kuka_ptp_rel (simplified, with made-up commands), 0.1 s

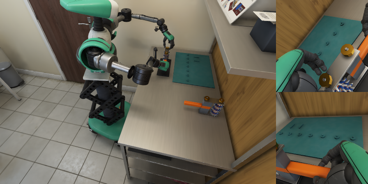R joints 91 31 -110 108 -164 46 -33, 525 67 89, 18 70 -69, 97 -25 0, 9, tips 16 30 124, 16 64 126, 7 45 63, -10 43 56, -22 42 51. L joints 102 62 -98 93 99 -50 -10, 572 246 164, 0 0 -100, -79 62 0, 36, tips 15 -21 124, 24 -73 125, 6 -72 125, -10 -40 66, -21 -39 59. Torso joints 264. Base. Camera 261 -956 815, 2 70 -71, 100 -4 -1

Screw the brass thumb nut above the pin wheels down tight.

R: GRIP(0.0)
R: SET_thumb({thumb_x -1.1, thumb_y -0.3, thumb_z 0.0})
L: PTP_REL {A1 0.97, A2 -0.21, A3 -1.07, A4 2.74, A5 -8.64, A6 -2.12, A7 15.18}
L: GRIP(36.7)
